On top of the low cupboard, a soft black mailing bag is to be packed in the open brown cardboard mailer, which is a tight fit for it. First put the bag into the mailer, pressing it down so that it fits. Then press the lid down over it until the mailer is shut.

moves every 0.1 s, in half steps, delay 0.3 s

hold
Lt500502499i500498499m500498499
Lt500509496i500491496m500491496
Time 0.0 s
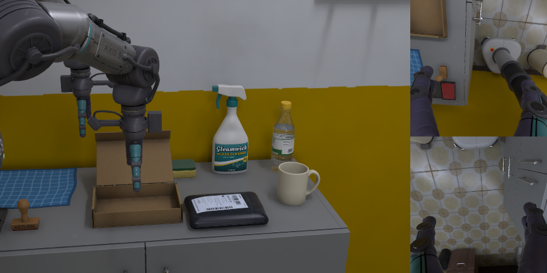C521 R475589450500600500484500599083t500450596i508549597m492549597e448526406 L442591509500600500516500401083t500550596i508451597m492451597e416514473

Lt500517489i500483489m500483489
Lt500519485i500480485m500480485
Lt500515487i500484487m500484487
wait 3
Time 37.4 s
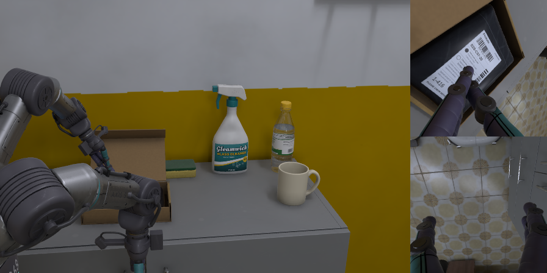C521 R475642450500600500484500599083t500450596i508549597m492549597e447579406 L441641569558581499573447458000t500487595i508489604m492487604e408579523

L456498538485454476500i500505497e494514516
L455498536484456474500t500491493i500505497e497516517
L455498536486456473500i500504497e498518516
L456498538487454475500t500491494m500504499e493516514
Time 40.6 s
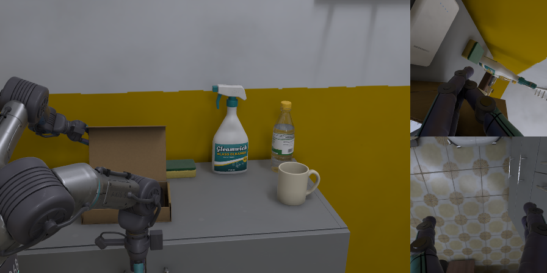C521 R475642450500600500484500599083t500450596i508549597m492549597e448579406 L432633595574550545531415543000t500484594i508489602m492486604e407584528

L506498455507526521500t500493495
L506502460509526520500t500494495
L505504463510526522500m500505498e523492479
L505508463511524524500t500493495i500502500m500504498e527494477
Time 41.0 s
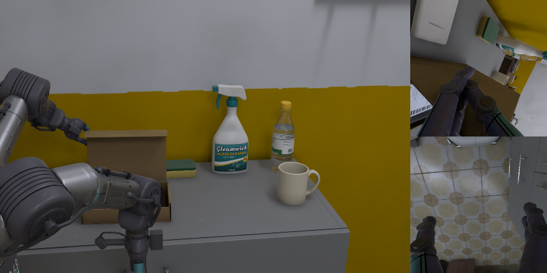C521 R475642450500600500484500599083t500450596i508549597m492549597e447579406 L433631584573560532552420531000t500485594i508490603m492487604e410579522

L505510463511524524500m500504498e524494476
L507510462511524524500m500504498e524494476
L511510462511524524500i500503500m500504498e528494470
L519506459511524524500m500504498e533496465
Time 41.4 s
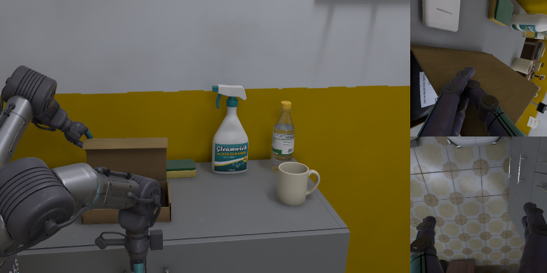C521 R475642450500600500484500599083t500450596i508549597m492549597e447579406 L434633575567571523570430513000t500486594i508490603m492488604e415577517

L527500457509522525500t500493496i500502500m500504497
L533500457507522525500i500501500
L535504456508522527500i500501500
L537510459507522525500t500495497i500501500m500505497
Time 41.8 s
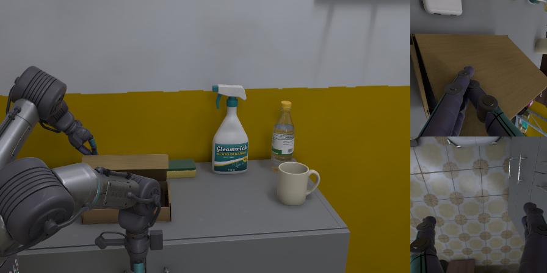C521 R475642450500600500484500599083t500450596i508549597m492549597e447579406 L438634566557580518582444494000t500486595i508490604m492488604e422576509

L536518462504524524500m500502499
L535528466504526524500i500503499
L535534471504526523500
L535540475504524523500m500502500
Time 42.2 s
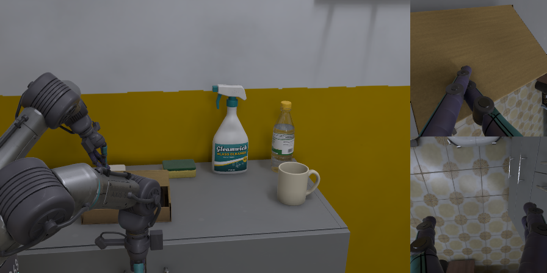C521 R475642450500600500484500599083t500450596i508549597m492549597e447579406 L446637557542590513589461476000t500485594i508487604m492490601e430578500

L537546479503522521500i500504498
L529546482501518517500e532538492
L519538489500512511500i500505498
L512530492501506506500t500497498i500502499
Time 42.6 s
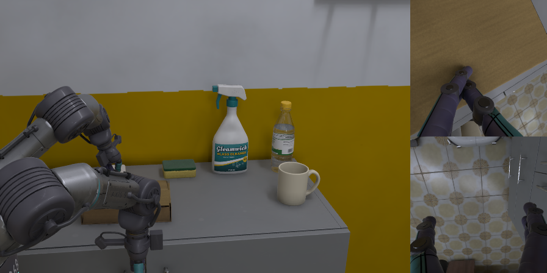C521 R475642450500600500484500599083t500450596i508549597m492549597e447579406 L454646552528596509588478459000t500484594i508489603m492489602e438584497

L505526496m500502500
L501518497i500502500
L500510500m500502500
L500510500m500502501
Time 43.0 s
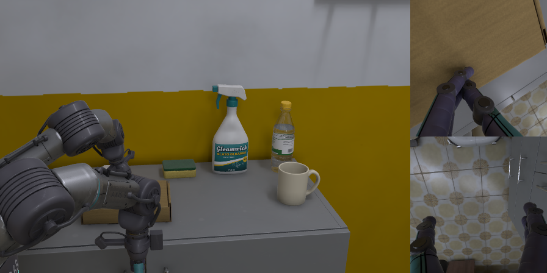C521 R475642450500600500484500599083t500450596i508549597m492549597e447579406 L457653550523597508587483453000t500484594i508489602m492489602e441589496

Lm500502501
Lt500496497i500502500m500503501
L502498499t500496497
L502478499
L491454500t500495497
L474438496m500502500
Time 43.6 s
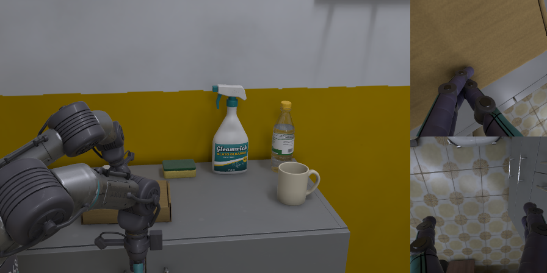C521 R475642450500600500484500599083t500450596i508549597m492549597e447579406 L457653550523597508587484453000t500485594i508490603m492491603e441589496

L454436495
L434438495t500496497e471462485
L424442493i500502500m500503499
L424446493m500503499
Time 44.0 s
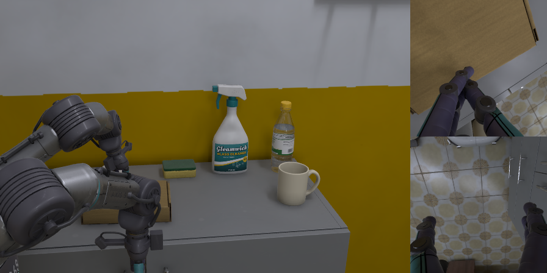C521 R475642450500600500484500599083t500450596i508549597m492549597e447579406 L453643549523597508587483454000t500485594i508490603m492488604e437582493

L436456494t500495497
L454468495i500503500
L472480497m500503499
Lt500496497i500502500m500504499
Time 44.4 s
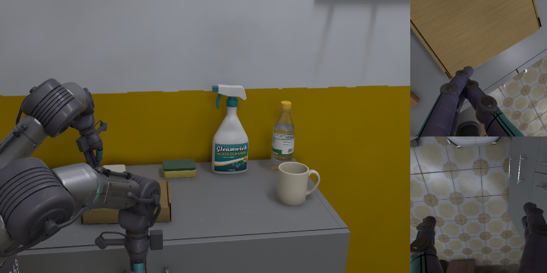C521 R475642450500600500484500599083t500450596i508549597m492549597e447579406 L437631548523597508587483454000t500485594i508489603m492489603e429574491

L498498501t500497498m500502500
Li500501500
Lt500496497
Lt500499499i500499499m500500501
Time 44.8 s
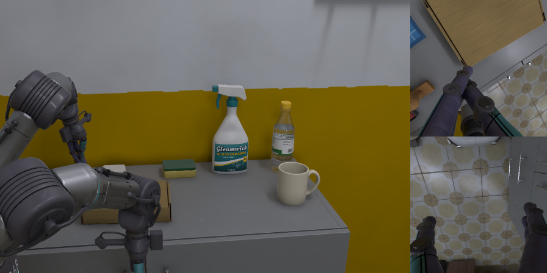C521 R475642450500600500484500599083t500450596i508549597m492549597e447579406 L432627547523597508587483454000t500485594i508488604m492489603e427573490

Lt500514506i500488500m500489501
Lt500534509i500475499m500474498
Lt500553506i500466496m500466494
Lt500553498i500471494m500470492
Li500482495
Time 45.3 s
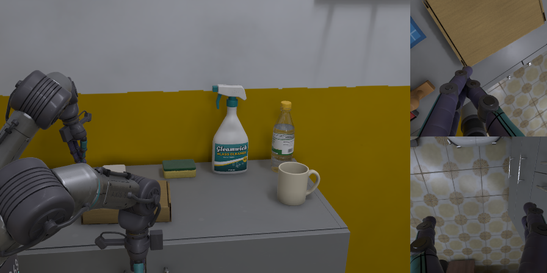C521 R475642450500600500484500599083t500450596i508549597m492549597e447579406 L432627547523597508587483454005t500496599i508480604m492479604e428573490

Lt500518494m500488496
Lt500508496i500492496
Lt500504498m500495498
Lt500502499m500498499
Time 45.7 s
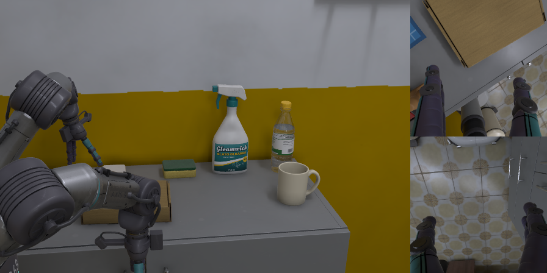C521 R475642450500600500484500599083t500450596i508549597m492549597e447579406 L432627547523597508587483454082t500547598i508453599m492453599e428573490

Li500497498m500500499
hold
hold
hold
Lm500498498
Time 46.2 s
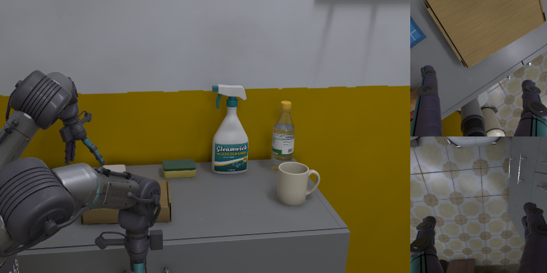C521 R475642450500600500484500599083t500450596i508549597m492549597e447579406 L432627547523597508587483454083t500550596i508451598m492451598e428573490

hold
Li500497498m500497498
Lm500497498
Lm500497498
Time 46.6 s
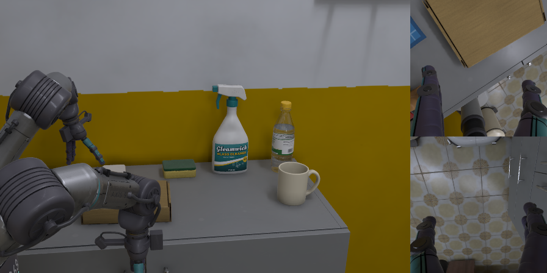C521 R475642450500600500484500599083t500450596i508549597m492549597e447579406 L432627547523597508587483454083t500550596i508451598m492454599e428573490

Lm500497498
Lm500497498
Lm500497498
Lm500497498
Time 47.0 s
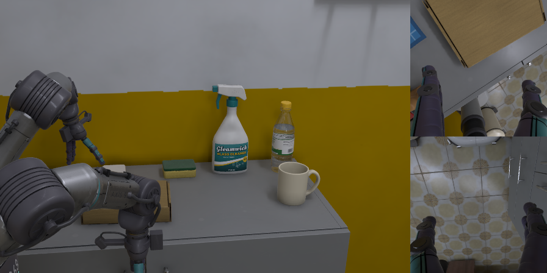C521 R475642450500600500484500599083t500450596i508549597m492549597e447579406 L432627547523597508587483454083t500550596i508452598m492454599e428573490

Lm500497498
Lm500497498
Lm500497498
Lm500496498
hold
Lm500496498
hold
Li500497498
Li500497498
Li500497498
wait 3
Lm500496498
done
